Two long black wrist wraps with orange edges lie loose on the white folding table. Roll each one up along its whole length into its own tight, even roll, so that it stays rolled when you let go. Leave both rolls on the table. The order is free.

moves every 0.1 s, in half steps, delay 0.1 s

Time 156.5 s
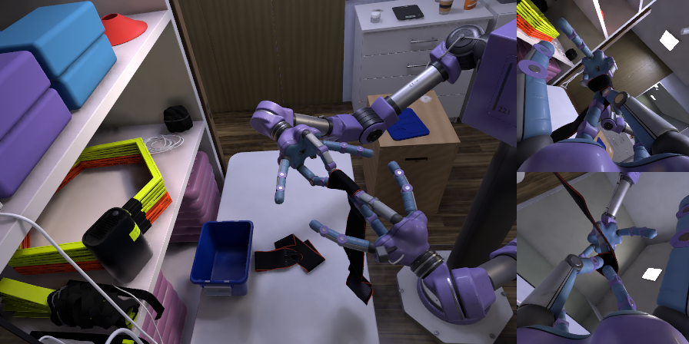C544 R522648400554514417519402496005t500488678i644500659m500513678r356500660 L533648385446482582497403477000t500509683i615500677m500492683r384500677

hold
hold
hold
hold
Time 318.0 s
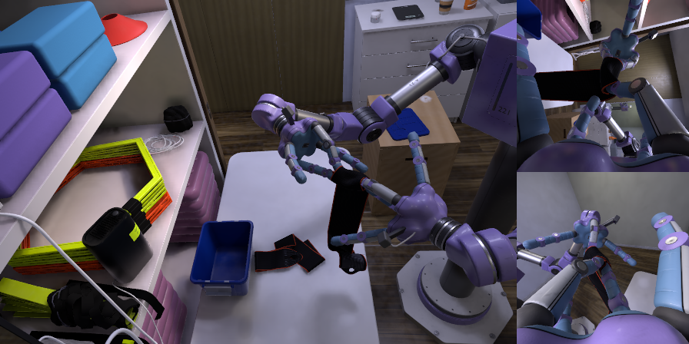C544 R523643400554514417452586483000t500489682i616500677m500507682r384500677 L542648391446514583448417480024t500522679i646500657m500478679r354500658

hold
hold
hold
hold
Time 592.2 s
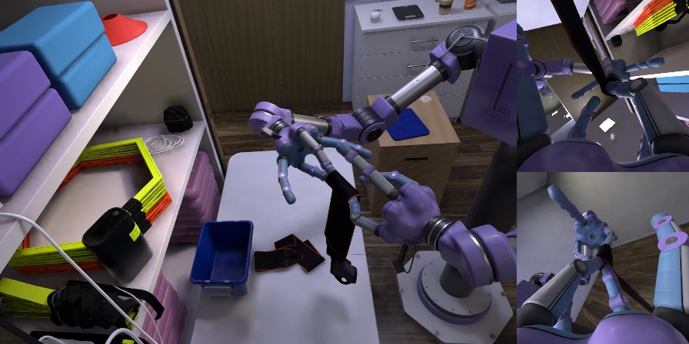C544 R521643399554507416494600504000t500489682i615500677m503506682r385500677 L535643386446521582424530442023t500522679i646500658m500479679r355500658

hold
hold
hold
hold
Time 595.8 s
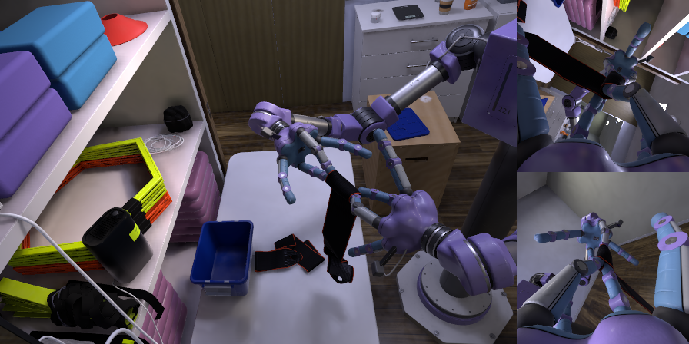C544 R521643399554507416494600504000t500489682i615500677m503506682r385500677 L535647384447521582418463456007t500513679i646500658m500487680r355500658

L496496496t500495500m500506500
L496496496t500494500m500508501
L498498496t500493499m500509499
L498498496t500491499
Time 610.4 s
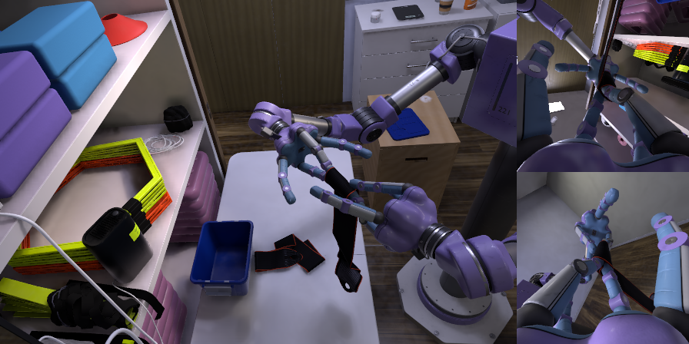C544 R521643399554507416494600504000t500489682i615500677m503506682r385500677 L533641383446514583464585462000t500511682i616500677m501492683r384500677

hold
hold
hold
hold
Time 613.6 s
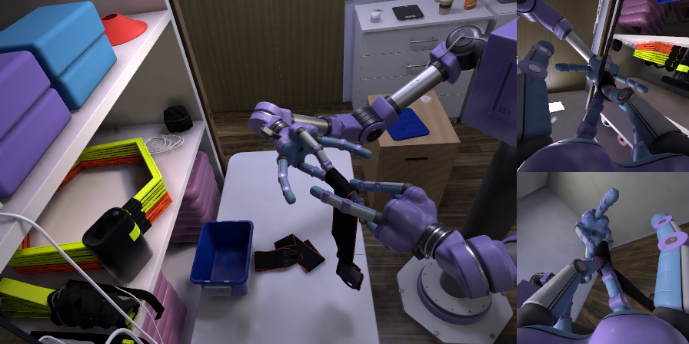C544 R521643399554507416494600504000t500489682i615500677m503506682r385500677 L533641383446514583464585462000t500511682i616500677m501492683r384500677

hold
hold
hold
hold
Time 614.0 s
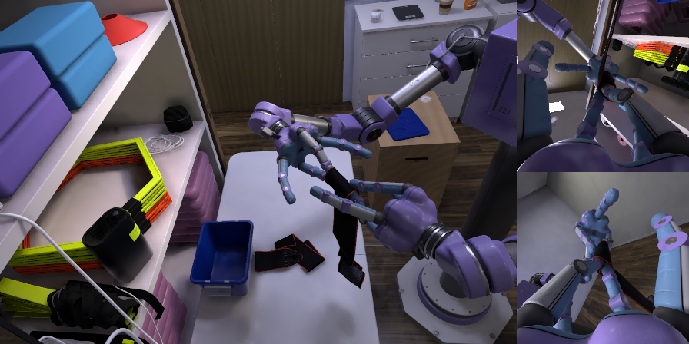C544 R521643399554507416494600504000t500489682i615500677m503506682r385500677 L533641383446514583464585462000t500511682i616500677m501492683r384500677

hold
hold
hold
hold
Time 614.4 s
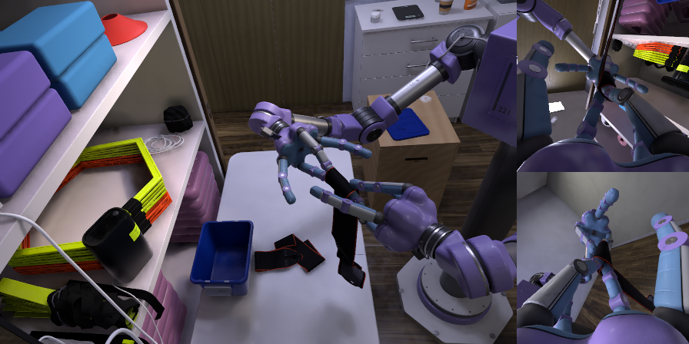C544 R521643399554507416494600504000t500489682i615500677m503506682r385500677 L533641383446514583464585462000t500511682i616500677m501492683r384500677

hold
hold
hold
hold
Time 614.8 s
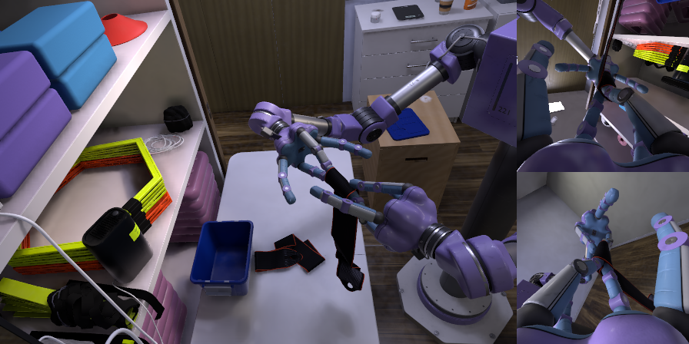C544 R521643399554507416494600504000t500489682i615500677m503506682r385500677 L533641383446514583464585462000t500511682i616500677m501492683r384500677

hold
hold
hold
hold
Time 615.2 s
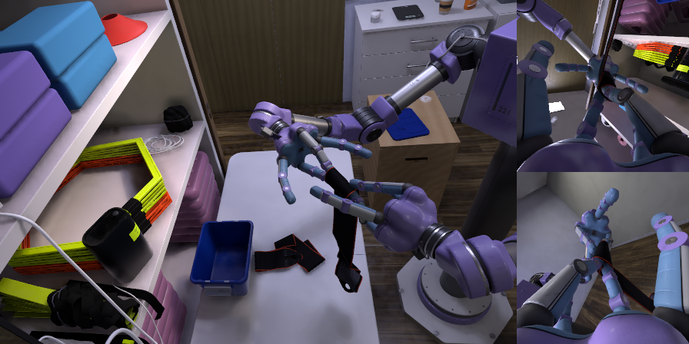C544 R521643399554507416494600504000t500489682i615500677m503506682r385500677 L533641383446514583464585462000t500511682i616500677m501492683r384500677

hold
hold
hold
hold
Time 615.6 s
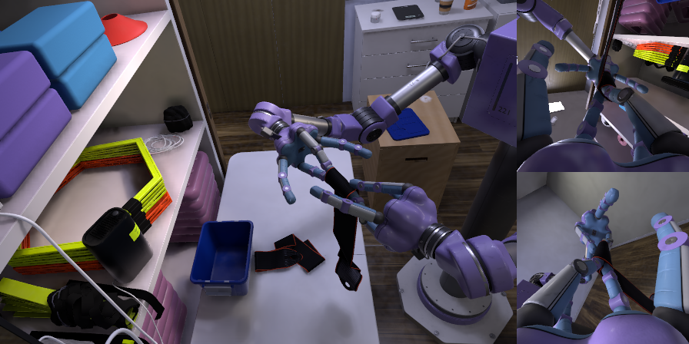C544 R521643399554507416494600504000t500489682i615500677m503506682r385500677 L533641383446514583464585462000t500511682i616500677m501492683r384500677

hold
hold
hold
hold
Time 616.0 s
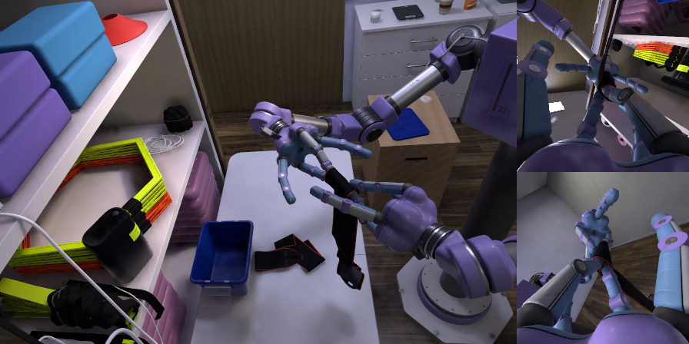C544 R521643399554507416494600504000t500489682i615500677m503506682r385500677 L533641383446514583464585462000t500511682i616500677m501492683r384500677

hold
hold
hold
hold
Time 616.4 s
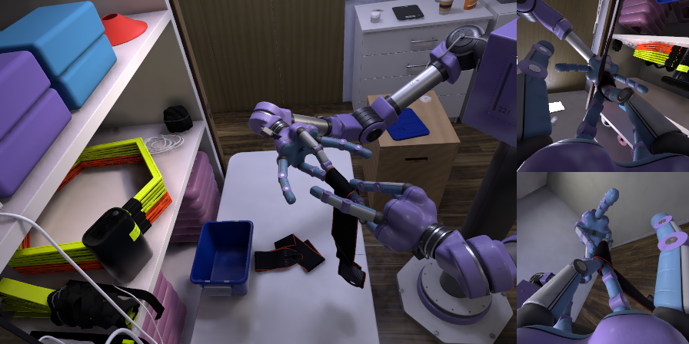C544 R521643399554507416494600504000t500489682i615500677m503506682r385500677 L533641383446514583464585462000t500511682i616500677m501492683r384500677

hold
hold
hold
hold
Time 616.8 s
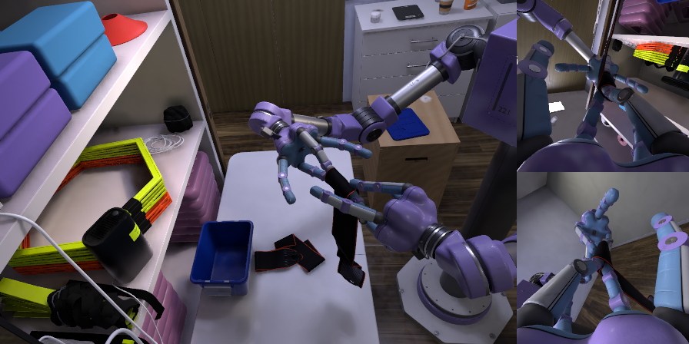C544 R521643399554507416494600504000t500489682i615500677m503506682r385500677 L533641383446514583464585462000t500511682i616500677m501492683r384500677

hold
hold
hold
hold
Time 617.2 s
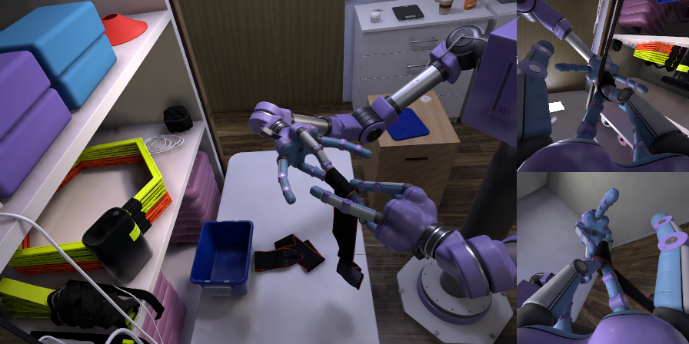C544 R521643399554507416494600504000t500489682i615500677m503506682r385500677 L533641383446514583464585462000t500511682i616500677m501492683r384500677

hold
hold
hold
L498498498513496481500
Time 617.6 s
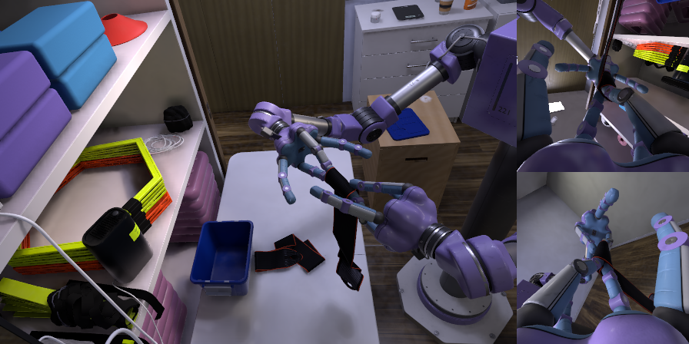C544 R521643399554507416494600504000t500489682i615500677m503506682r385500677 L533641383446514583464585462000t500511682i616500677m501492683r384500677

L494496496527494460500
L492496495539490441500
L490496495548488428500
L492498495545488432500
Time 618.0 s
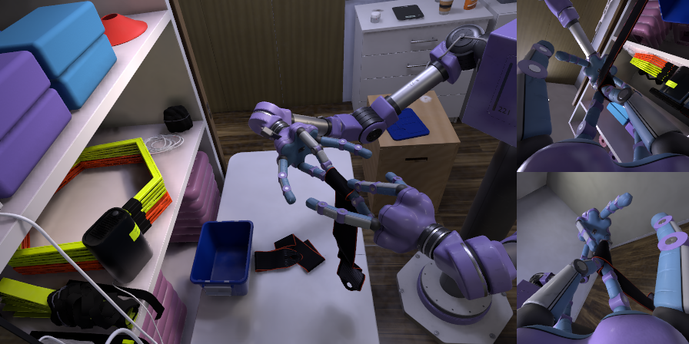C544 R521643399554507416494600504000t500489682i615500677m503506682r385500677 L532640382446514583490597477000t500511682i616500677m501492683r384500677

L494498496534490449500
L496500498518494473500
L498498500507498489500
L500498500
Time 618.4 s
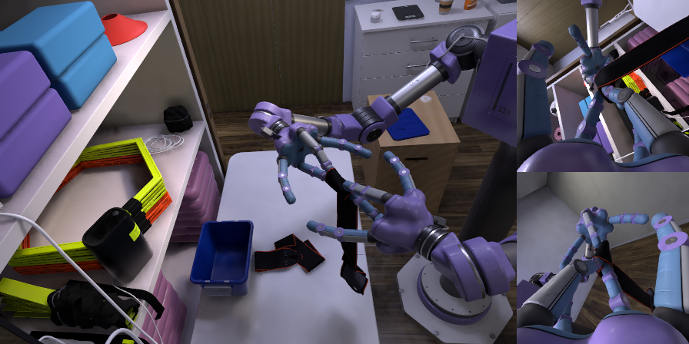C544 R521643399554507416494600504000t500489682i615500677m503506682r385500677 L530640381445514583527596501000t500511682i616500677m501492683r384500677

hold
hold
hold
hold
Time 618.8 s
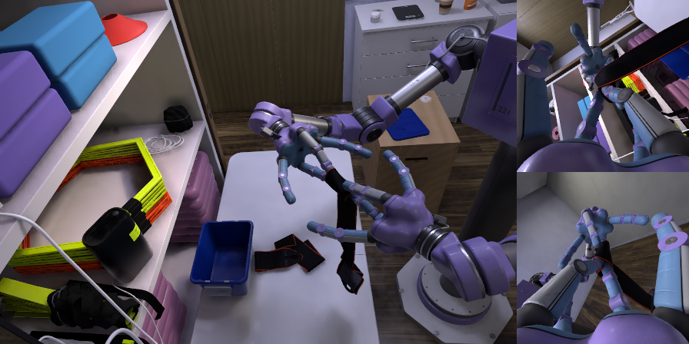C544 R521643399554507416494600504000t500489682i615500677m503506682r385500677 L530639381446514583529596503000t500511682i616500677m501492683r384500677

hold
hold
hold
hold
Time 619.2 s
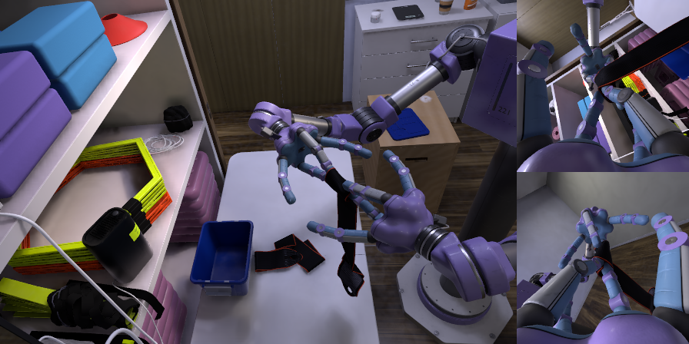C544 R521643399554507416494600504000t500489682i615500677m503506682r385500677 L530639381446514583529596503000t500511682i616500677m501492683r384500677

hold
hold
hold
hold
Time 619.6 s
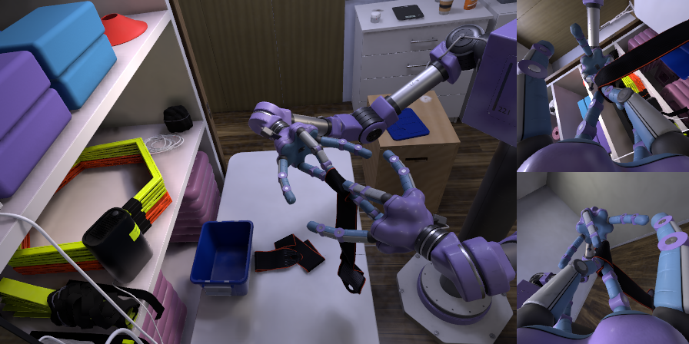C544 R521643399554507416494600504000t500489682i615500677m503506682r385500677 L530639381446514583529596503000t500511682i616500677m501492683r384500677

hold
hold
hold
hold
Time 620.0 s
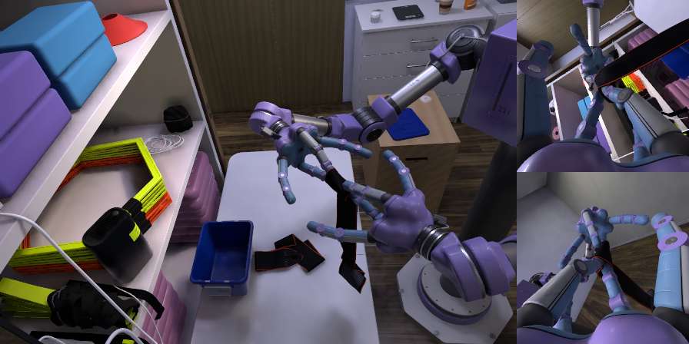C544 R521643399554507416494600504000t500489682i615500677m503506682r385500677 L530639381446514583529596503000t500511682i616500677m501492683r384500677

hold
hold
hold
hold
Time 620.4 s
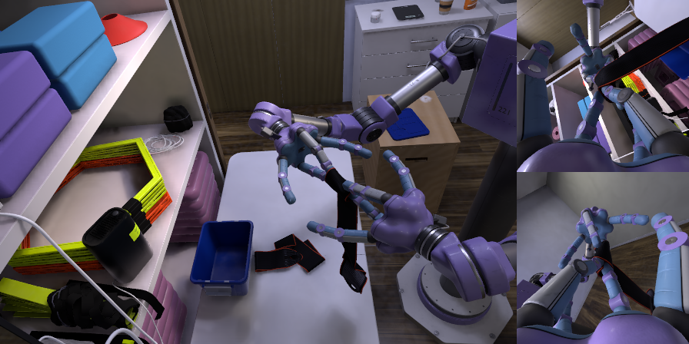C544 R521643399554507416494600504000t500489682i615500677m503506682r385500677 L530639381446514583529596503000t500511682i616500677m501492683r384500677

hold
hold
hold
hold
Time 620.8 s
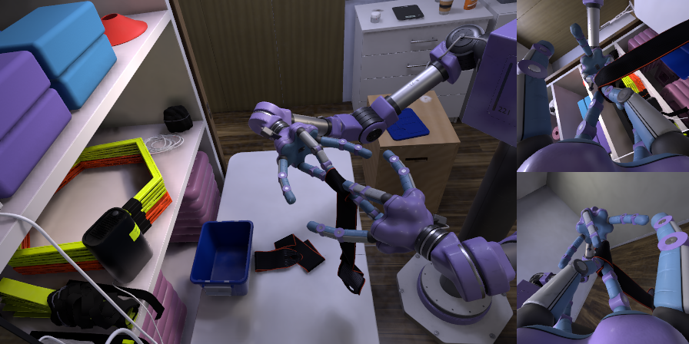C544 R521643399554507416494600504000t500489682i615500677m503506682r385500677 L530639381446514583529596503000t500511682i616500677m501492683r384500677

hold
hold
hold
hold
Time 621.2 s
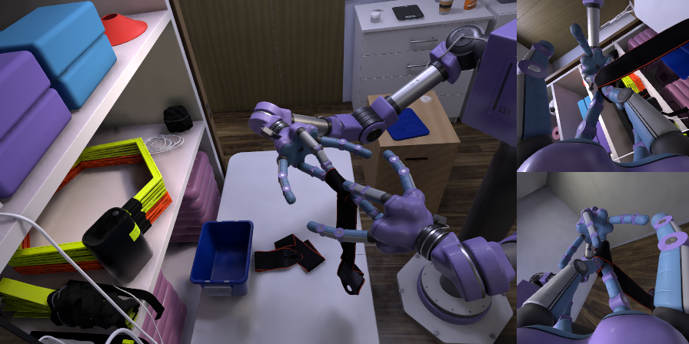C544 R521643399554507416494600504000t500489682i615500677m503506682r385500677 L530639381446514583529596503000t500511682i616500677m501492683r384500677

hold
hold
hold
hold
hold
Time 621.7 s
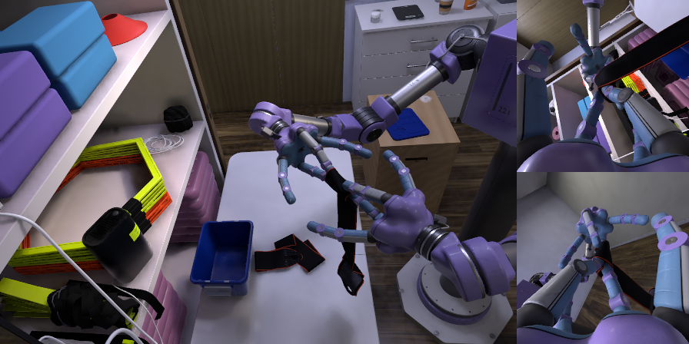C544 R521643399554507416494600504000t500489682i615500677m503506682r385500677 L530639381446514583529596503000t500511682i616500677m501492683r384500677

hold
hold
hold
hold
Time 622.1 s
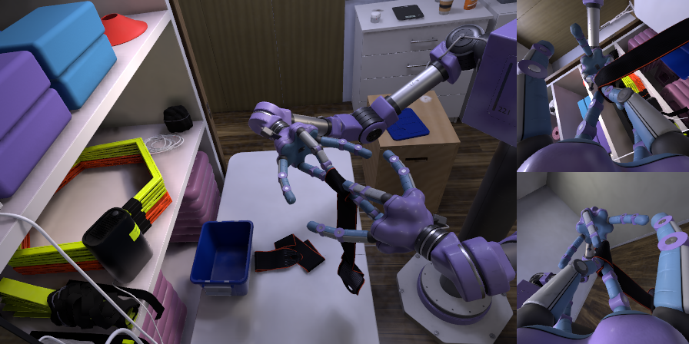C544 R521643399554507416494600504000t500489682i615500677m503506682r385500677 L530639381446514583529596503000t500511682i616500677m501492683r384500677

hold
hold
hold
hold
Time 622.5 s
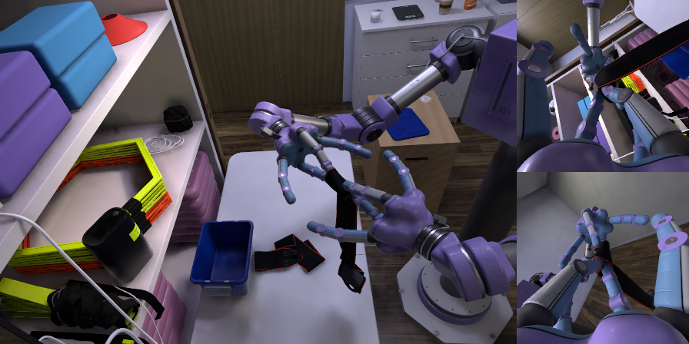C544 R521643399554507416494600504000t500489682i615500677m503506682r385500677 L530639381446514583529596503000t500511682i616500677m501492683r384500677

hold
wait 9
Rt500510494i506500497m497488494r494500497
Rt500499497i519500490m497501497r484500491
Rt500489499i520500489m497512497r474500484
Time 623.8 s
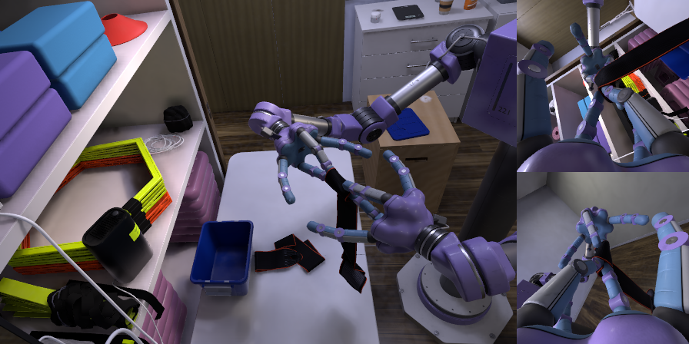C544 R521643399554507416494600504000t500489682i616500677m503506682r384500677 L530639381446514583529596503000t500511682i616500677m501492683r384500677

Rt500490498i520500487m497516497r481500488
Rt500491498i514500489m498519498r487500491
Rt500495498i511500491m500511500r492500494
Rm500506500r494500495
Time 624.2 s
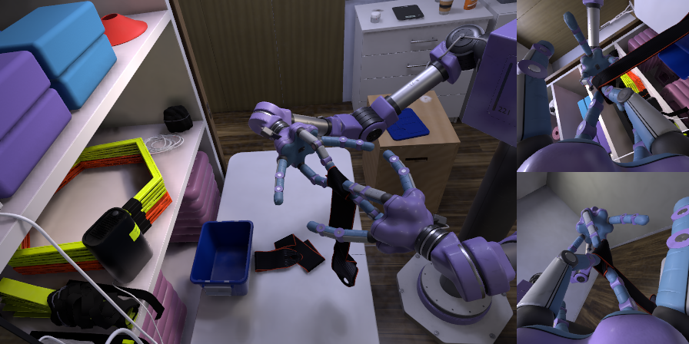C544 R521643399554507416494600504019t500480679i640500663m500518678r361500663 L530639381446514583529596503000t500511682i616500677m501492683r384500677

Rt500497500m500504500r496500497
Rt500502500i499500501m500497499r501500500
Rt500506498i495500504m500492497r507500506
Rt500507497i492500507m500490496
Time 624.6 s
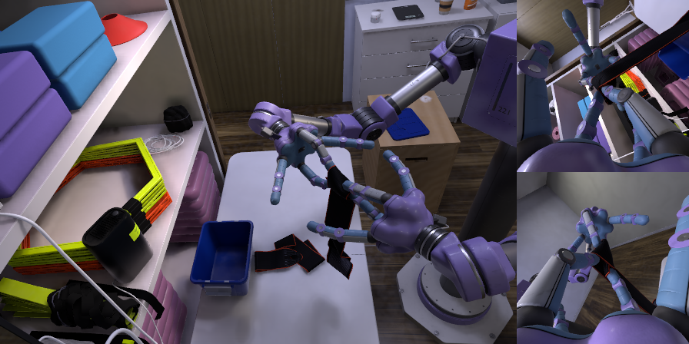C544 R521643399554507416494600504024t500478678i646500658m500522677r356500659 L530639381446514583529596503000t500511682i616500677m501492683r384500677

Rt500505498i492500506r508500506
Ri492500506r508500506
R498502500i492500506r508500506
R496502504i492500505r508500505
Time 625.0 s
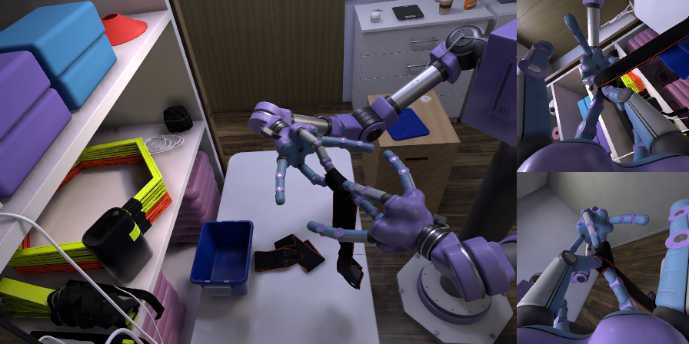C544 R521643399554507416494600504010t500485675i636500666m500514674r365500666 L530639381446514583529596503000t500511682i616500677m501492683r384500677

R495502510i492500505r508500505
R491502517i492500505r508500505
R486504521i492500505r508500505
R484504523i492500505r508500504
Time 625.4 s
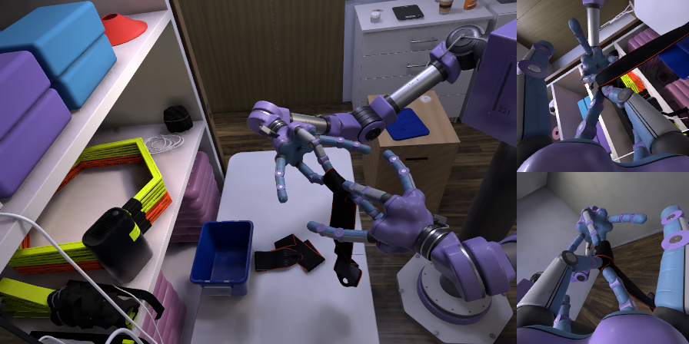C544 R519644401554507416494600504009t500485675i626500672m500514674r375500673 L530639381446514583529596503000t500511682i616500677m501492683r384500677

R484504525r505500502
R487502519491500515500i497500501m500499500r503500501
R493498509481498536500i499500500r504500501
R498496502469494561500t500494503i526500482m500508504r473500482
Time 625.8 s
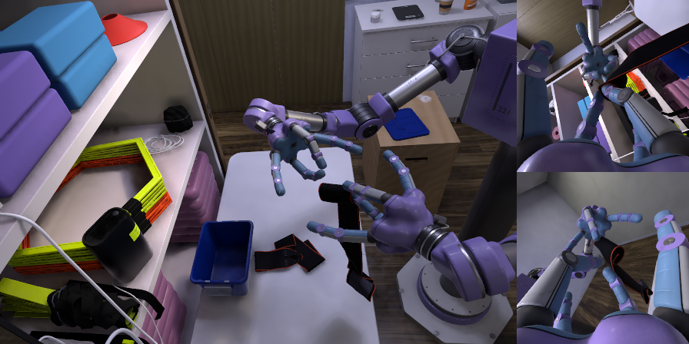C544 R516645406554507416487599500009t500485675i619500676m500513674r381500676 L530639381446514583529596503000t500511682i616500677m501492683r384500677

R498494502458490580500t500498502i524500484m500504503r475500484
R496496504453488588500t500502500i510500493m500498500r487500492 L500500500
R498496504451488586500i495500504m500495497r508500505
R498496504448488584500t500497502i506500495m500504503r494500495
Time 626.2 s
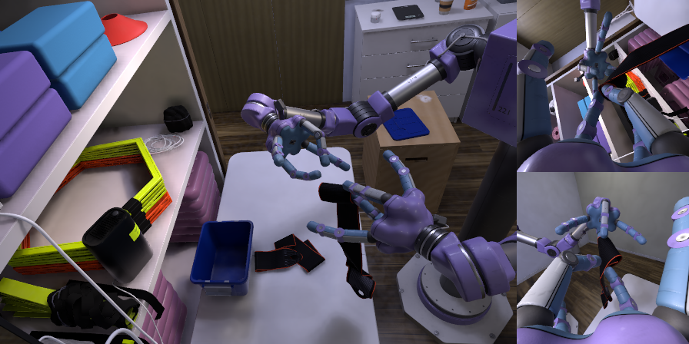C544 R516644406554513417437571469012t500484677i638500664m500515676r362500664 L530639381446514583529596503000t500511682i616500677m501492683r384500677

R498496502446488584500r491500493
R498496502446486582500i507500494m500506504
R500496500446486582500i505500496r495500496
R500496500446486582500m500501500
